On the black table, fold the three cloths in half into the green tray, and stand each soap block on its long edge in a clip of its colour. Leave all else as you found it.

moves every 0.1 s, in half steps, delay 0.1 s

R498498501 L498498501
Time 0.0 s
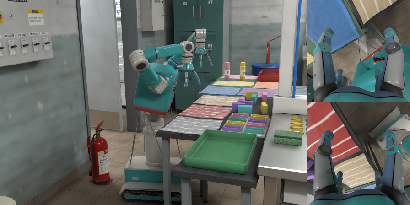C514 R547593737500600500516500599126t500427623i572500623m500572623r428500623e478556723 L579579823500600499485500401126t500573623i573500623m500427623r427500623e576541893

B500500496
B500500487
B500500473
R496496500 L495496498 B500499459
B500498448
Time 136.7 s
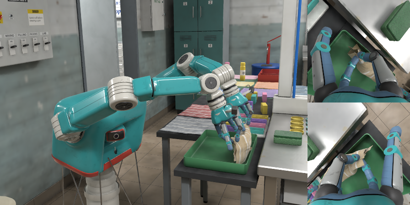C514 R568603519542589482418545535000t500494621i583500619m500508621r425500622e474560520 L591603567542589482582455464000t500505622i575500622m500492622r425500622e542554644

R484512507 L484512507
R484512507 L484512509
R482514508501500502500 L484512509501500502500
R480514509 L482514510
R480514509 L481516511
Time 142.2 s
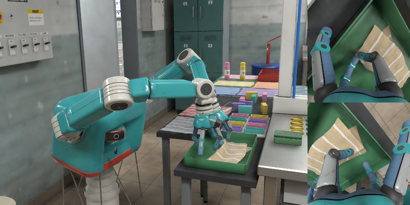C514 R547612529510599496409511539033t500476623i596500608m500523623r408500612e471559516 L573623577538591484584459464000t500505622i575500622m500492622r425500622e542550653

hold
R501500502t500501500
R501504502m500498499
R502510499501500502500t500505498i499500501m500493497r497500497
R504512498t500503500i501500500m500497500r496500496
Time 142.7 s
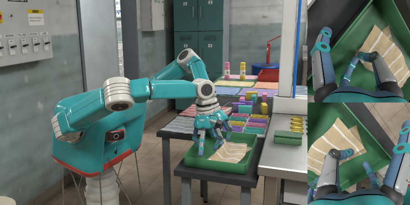C514 R548613529510599496409510539032t500477623i596500608m500523623r408500612e471559516 L573623577538591484584459464000t500505622i575500622m500492622r425500622e542550653

R504514500501500502500t500503499i499500500m500497499
R504514500501500502500t500501501i500500499m500500502
R503514501501500502500t500502499i499500500m500498499
R503514501501500502500t500505498i499500500m500493497r498500498
R502512499t500501500i503500497m500499500r496500496
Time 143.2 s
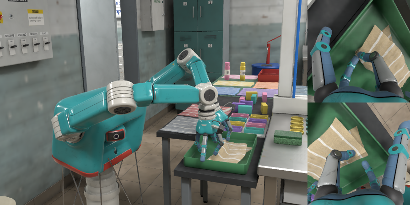C514 R549618528507600497408508540024t500481623i593500612m500519622r408500612e474562516 L573623577538591484584459464000t500505622i575500622m500492622r425500622e542550653

R502510499t500503499i503500497m500495499r497500497
R500508500t500505498i501500499m500493497r499500499
R498508501t500499500i505500496m500501500r495500496
R498506501t500502500i504500497m500498499r496500497
R498504501t500496502i503500497m500506503r497500497
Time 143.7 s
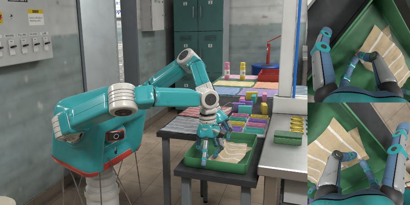C514 R549621528507600497408507540014t500485621i592500612m500513620r408500612e474564516 L573623577538591484584459464000t500505622i575500622m500492622r425500622e542550653

R498502501i503500497r497500497
hold
R498498501t500499501
hold
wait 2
R498498501
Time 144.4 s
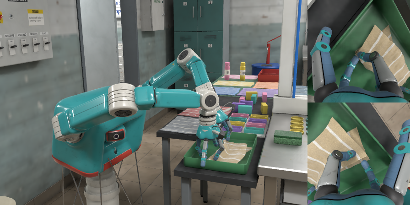C514 R549622528507600497408508540022t500482623i596500608m500518623r404500608e475565516 L573623577538591484584459464000t500505622i575500622m500492622r425500622e542550653

hold
R498500501
R498500501
R498500501
hold
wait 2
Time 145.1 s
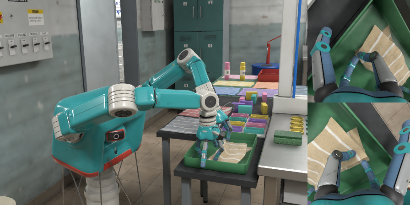C514 R549623528507600497408508540022t500482623i596500608m500518623r404500608e475565516 L573623577538591484584459464000t500505622i575500622m500492622r425500622e542550653

R500498500
hold
R498500501
hold
R498500501
hold
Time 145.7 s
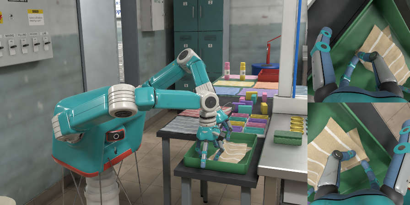C514 R549623528507600497408508540022t500482623i596500608m500518623r404500608e475565516 L573623577538591484584459464000t500505622i575500622m500492622r425500622e542550653

hold
hold
hold
R498498501
hold
R498498501
R498498501
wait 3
R498498501
hold
R500500500
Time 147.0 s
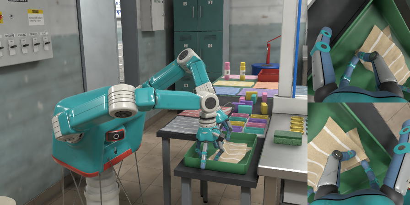C514 R549624528507600497408508540022t500482623i596500608m500518623r404500608e475565515 L573623577538591484584459464000t500505622i575500622m500492622r425500622e542550653

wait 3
Rm500500501
R498498501
hold
R498500501
Rm500501501
hold
Rm500502501
hold
R500500500501500502500m500503501
R500500500502500505500
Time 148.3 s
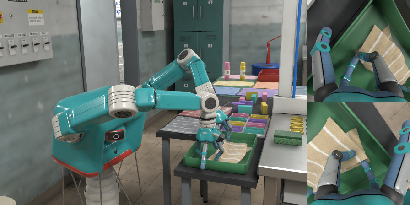C514 R549624528507600497408507540021t500482623i596500608m500517623r404500608e475566515 L573623577538591484584459464000t500505622i575500622m500492622r425500622e542550653

R500500500503500507500t500498500m500505500
R500500500502500505500m500506500
Rt500498500m500506501
Rm500505501
Rt500497500m500507501
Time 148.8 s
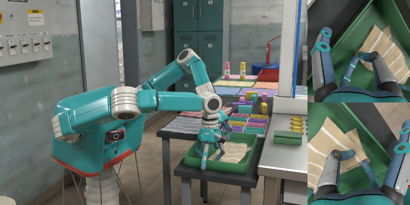C514 R549625528502600499408503540026t500481623i596500608m500520622r404500608e477567517 L573623577538591484584459464000t500505622i575500622m500492622r425500622e542550653

hold
Rt500496500m500508501
Rm500507501
Rt500496500m500508501
Rm500507501
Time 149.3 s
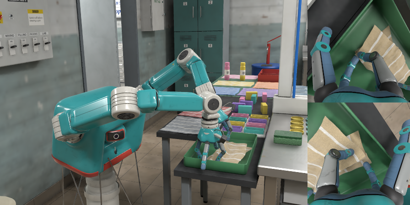C514 R549625528502600499408503540035t500477623i596500608m500525623r404500608e477567517 L573623577538591484584459464000t500505622i575500622m500492622r425500622e542550653

Rt500496500m500508501
Rm500507501
hold
R499500503
Rt500503499m500498500
